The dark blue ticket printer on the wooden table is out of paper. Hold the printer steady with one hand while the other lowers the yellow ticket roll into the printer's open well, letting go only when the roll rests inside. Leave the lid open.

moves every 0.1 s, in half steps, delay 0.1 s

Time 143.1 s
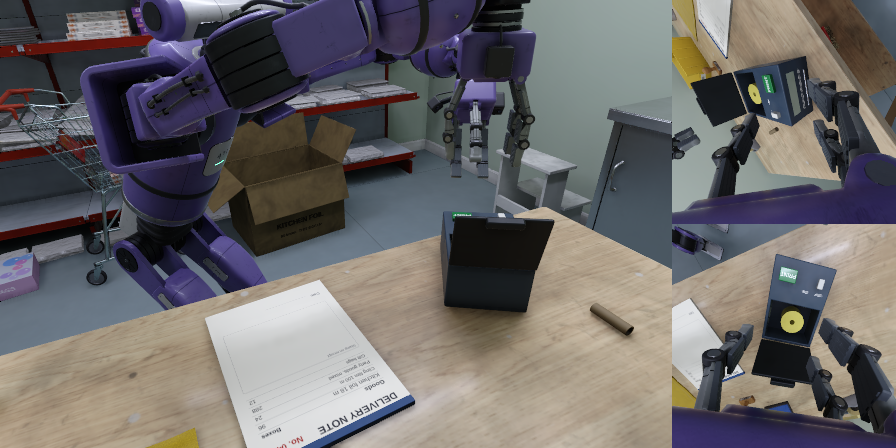C529 R553553407500600500599500483078e477515379 L565575451488571431513570570069e533530568

hold
hold
hold
hold
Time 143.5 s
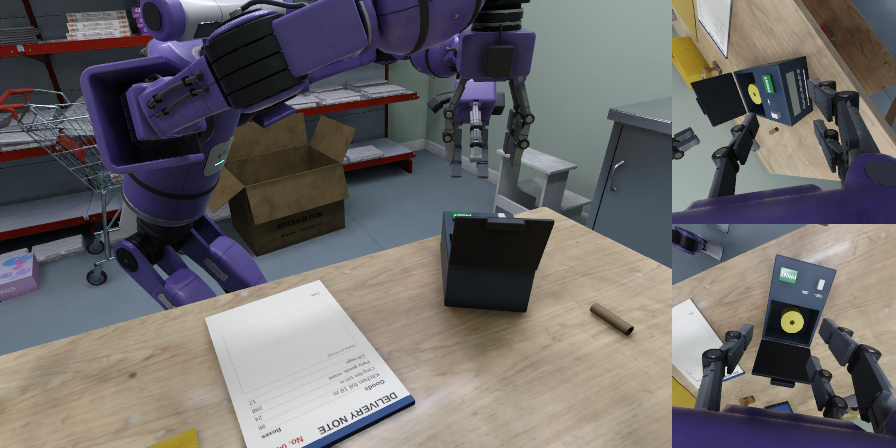C529 R554553406500600500599500483078e477515379 L565576451488571431512570570069e533530568

hold
hold
hold
hold
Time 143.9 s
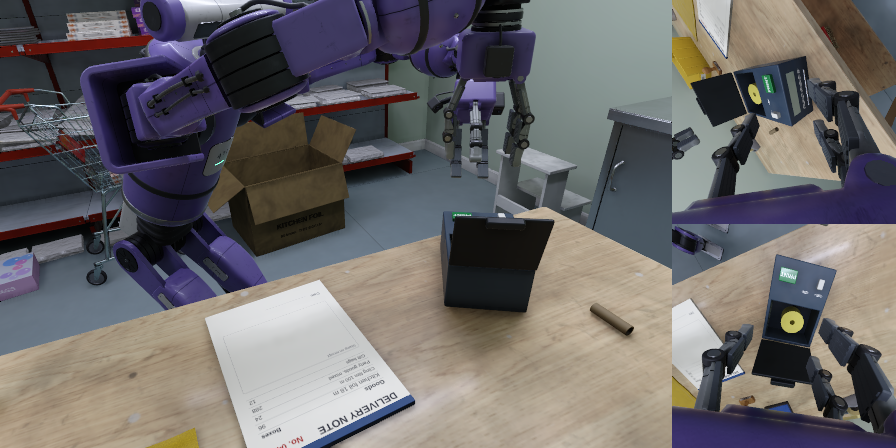C529 R553553406500600500599500483078e477515379 L565576451488571431513570570069e533530568

done
